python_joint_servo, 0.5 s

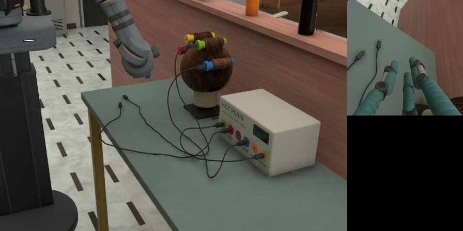R joints -14 -40 69 87 -94 -77 137, 219 465 140, -78 32 -54, -50 20 84, 27. Torso joints 808. Base. Camera 1634 -5 659, -84 35 -42, 39 92 0
arm.servo_j([-0.244, -0.706, 1.196, 1.523, -1.638, -1.350, 2.397])
arm.gripper.move(0.027)
torso.move(0.808)
base.move(0.000, 0.000, 0.000)

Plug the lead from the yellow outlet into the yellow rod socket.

arm.servo_j([-0.457, -0.568, 1.441, 1.163, -1.832, -1.563, 2.502])
